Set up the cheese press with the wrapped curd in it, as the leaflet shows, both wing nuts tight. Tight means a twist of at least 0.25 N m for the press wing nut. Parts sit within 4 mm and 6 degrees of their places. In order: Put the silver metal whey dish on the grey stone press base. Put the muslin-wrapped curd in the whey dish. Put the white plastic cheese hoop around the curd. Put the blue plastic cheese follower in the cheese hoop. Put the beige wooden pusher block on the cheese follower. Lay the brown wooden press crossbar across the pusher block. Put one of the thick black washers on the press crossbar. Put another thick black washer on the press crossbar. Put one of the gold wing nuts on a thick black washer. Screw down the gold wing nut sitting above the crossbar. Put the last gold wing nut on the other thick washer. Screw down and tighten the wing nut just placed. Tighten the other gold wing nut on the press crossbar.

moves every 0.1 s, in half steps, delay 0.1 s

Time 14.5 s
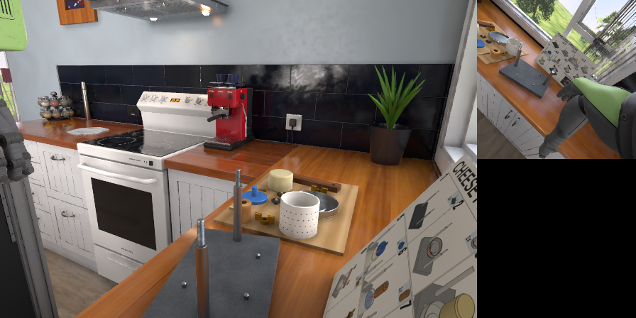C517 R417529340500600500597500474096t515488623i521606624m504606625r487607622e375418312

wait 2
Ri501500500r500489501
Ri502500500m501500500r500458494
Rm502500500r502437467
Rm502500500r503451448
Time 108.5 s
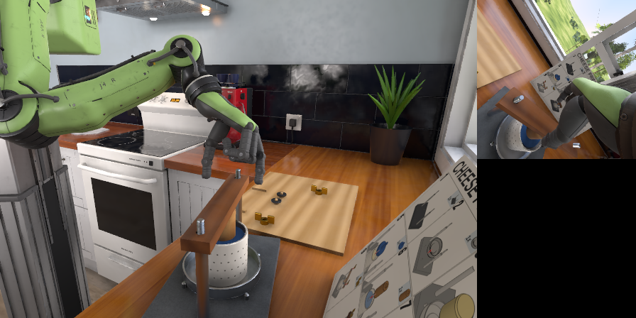C517 R499541370491595472595500469048t515504623i515589624m506544575r490540566e413519373

R549496595529502499500t500512484i501488483
R552508603528496497500t500510487i501490488
R552524603526492495500t499503497i500498499m500500499
R549540602524490496500t500510498i501492499m500500497r500500498
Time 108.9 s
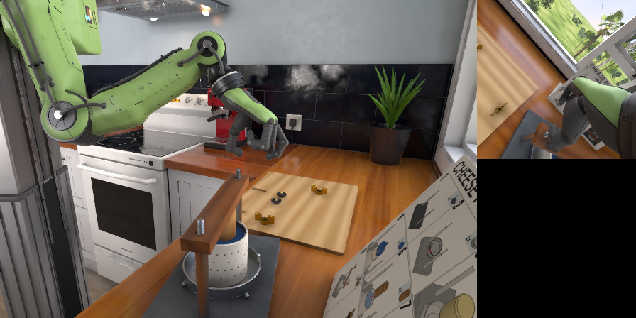C517 R511543392493599492596504471029t515517608i516576610m506544574r490540566e424523391

R548550598523490494500t501503498i501498498m501500500r500500501
R545556597521490493500i500500497m500500501r500500501
R541560596519490494500i500502499r500500501
R539564597517490494500
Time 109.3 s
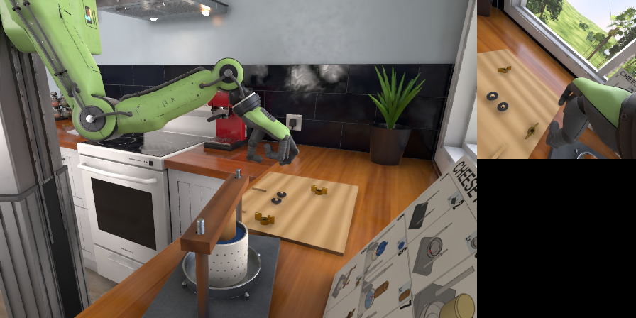C517 R521555413497600507598505479024t516520606i516574608m506544574r490540566e428524406

R537566595517490494500
R533570592516492492500
R532572588516494490500
R526568582513496489500
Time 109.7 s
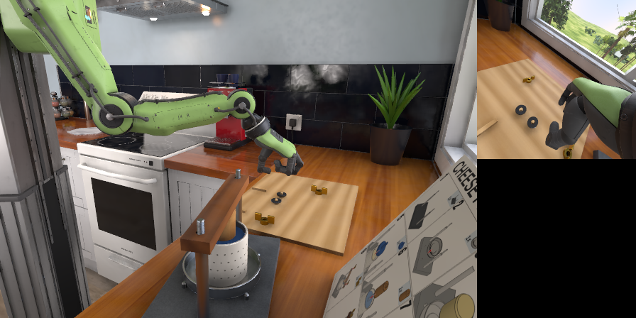C517 R529570434500598519599502486024t516520606i517574608m506544574r490540566e431522418

R523560573511496490500
R517550557510498492500
R513536544506498494500
R507522527505498496500
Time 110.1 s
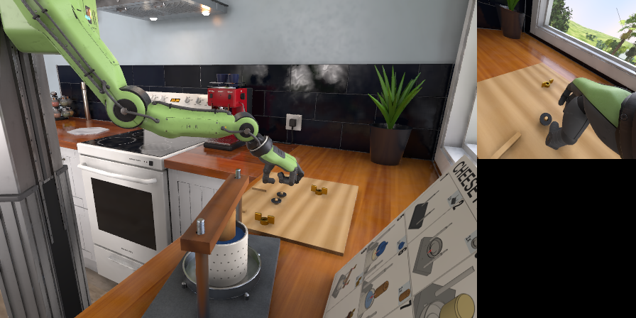C517 R533580448505596526599498489024t516520606i517574608m506544574r490540566e435519424

R501510510
hold
hold
hold
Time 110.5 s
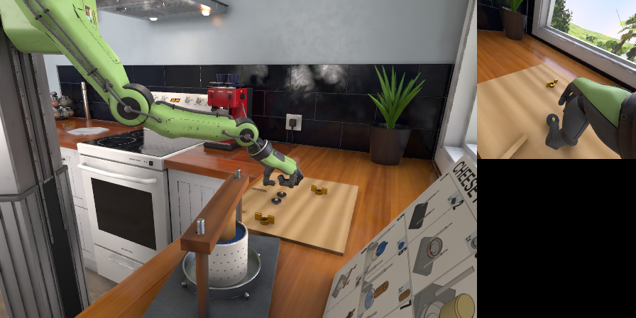C517 R533582449506596527599497489024t516520606i517574608m506544574r490540566e436519425

R500500500500500500500
hold
R502500499
hold
R502500499
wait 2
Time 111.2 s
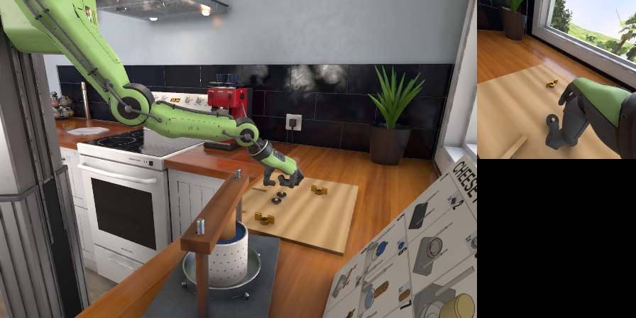C517 R533582449506596527599497489024t516520606i517574608m506544574r490540566e436519425

R500520500
R501538502
R503540501
R502532499
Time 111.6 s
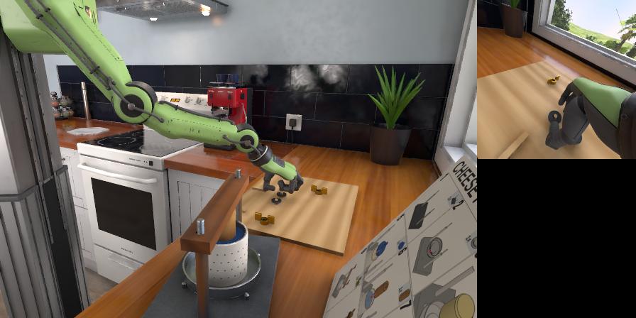C517 R534588449506596527599497489024t516520606i517574608m506544574r490540566e439517425

R500518500
hold
hold
hold
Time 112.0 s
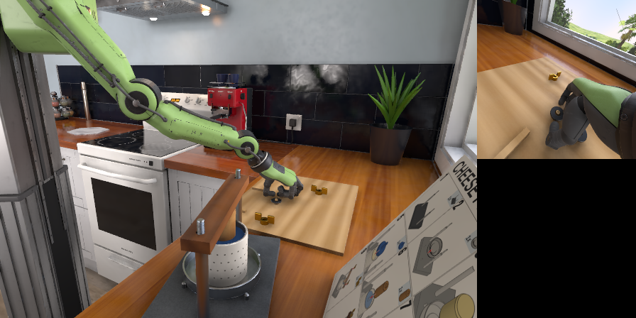C517 R534590449506596527599497488024t516520606i517574608m506544574r490540566e441516425

hold
Rt500504500i500495500
hold
Ri500495500
Rt501503500i501495500
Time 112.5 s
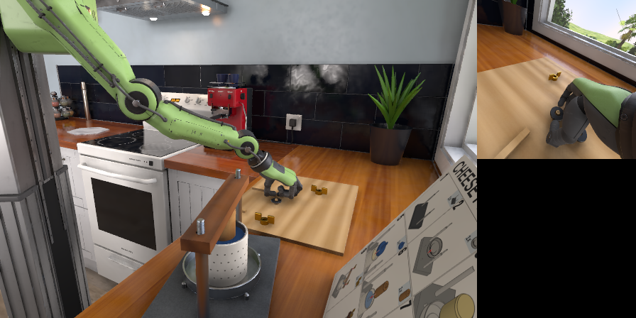C517 R534590449506596527599497489018t516523606i517569608m506544574r490540566e441516425

Ri501495500
Rt501502500i501495500
Rt500499500i500499500
Rt499502499i500498498m500500497r500500497
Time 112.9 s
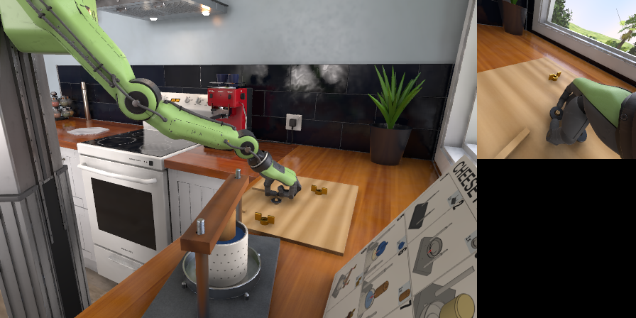C517 R534590449506596527599497489016t517524606i518566608m506544574r490540566e441516425

hold
Rt500504499i500496499m500500497r500500497
Rm500500497r500500497
Rm500500497r500500497
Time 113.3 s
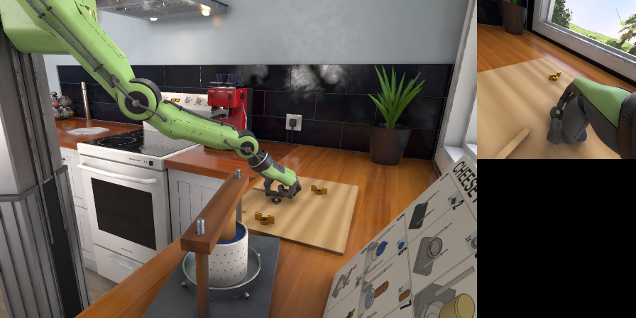C517 R534590449506596527599497489014t517526606i517566608m506544570r490540562e441516425

R500498500m500500497r500500497
R500496500
R500492500t500501499m500500497r500501498
R500488500t499500500m500500499r500501499
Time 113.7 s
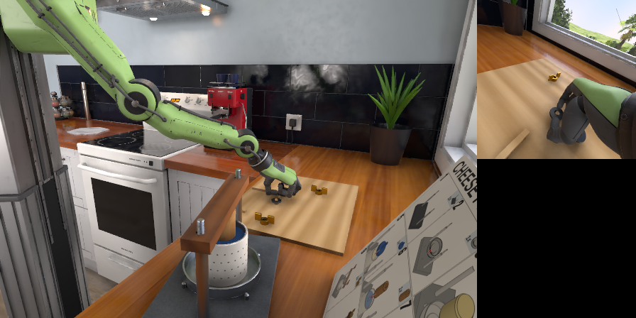C517 R534589449506596527599497489013t518527606i517566608m506544567r490541559e440516425

R501478496502502499500r500501500
R499466490m500500501r500500501
R498458469503510501500i501497498
R496456440506520504500
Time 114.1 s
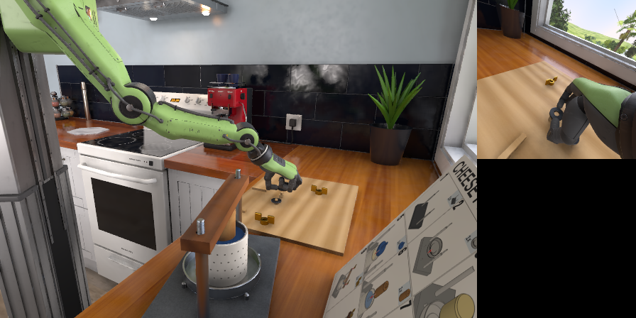C517 R534582446507596528599497485013t517526606i517565608m506544567r490541559e436519423

R493456411506528504500
R489454394506532504500
R484454385504534505500
R482452384501534504500t500501499
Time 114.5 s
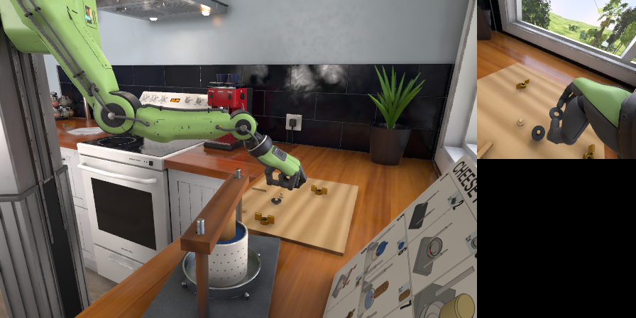C517 R531572424511595530593501462014t517526607i518565608m506544567r490541560e430523412

R480450384499534504500t500502499
R480448384499536504500i500496499m500500499r500501499
R476450386501540504500
R470450386501544504500
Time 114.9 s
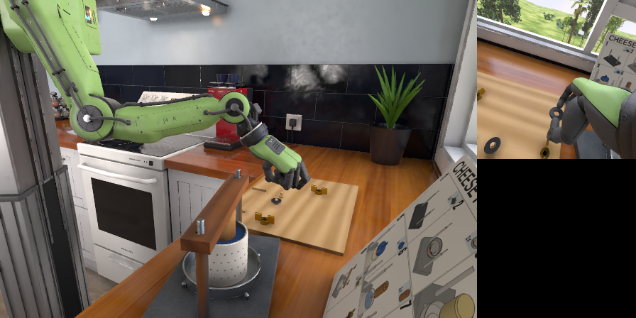C517 R527561399516595526578504438013t517527606i517566608m506544566r490542559e426523397

R463452386499544504500i501495498
R460454387499546504500
R454456389499548503500
R446460392497550503500
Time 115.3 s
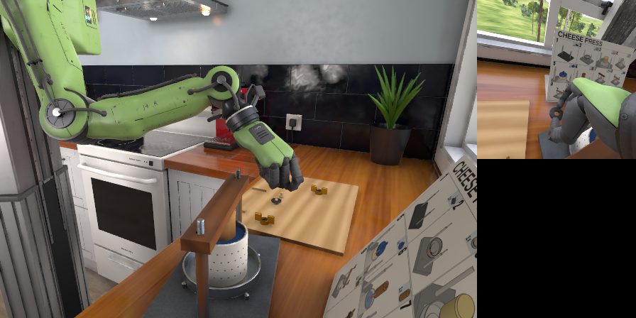C517 R518551375522596520552506415013t517527606i517566609m506544566r490542559e421520380

R441464393495552504500
R436466393494556502500
R431470397492558501500
R426474400491560503500
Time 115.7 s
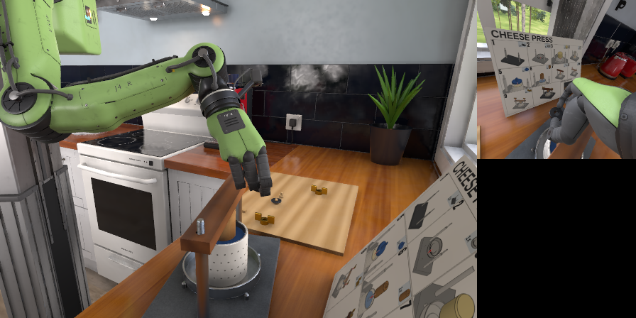C517 R505544351527596506513502401013t517527606i517566609m506544566r490542559e416514366

R428484413492558503500
R434496430492554501500
R445508449494546500500
R459512467497536499500
